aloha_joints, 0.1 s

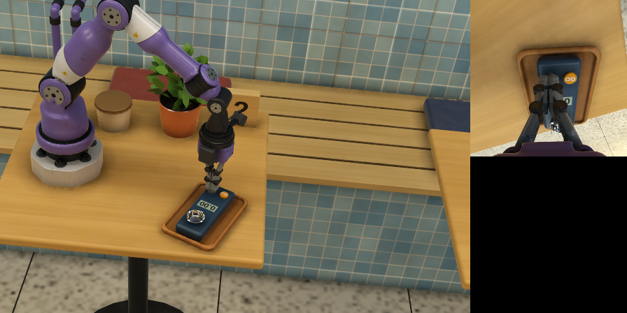R joints 12 25 107 0 48 -78, 315 -69 47, 0 0 -100, 91 -41 0, 0. Camera 340 -1276 1108, 1 78 -63, 100 5 8
[0.217, 0.443, 1.866, -0.003, 0.833, -1.362, 0.00]

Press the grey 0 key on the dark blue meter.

[0.217, 0.455, 1.871, -0.002, 0.816, -1.362, 0.00]
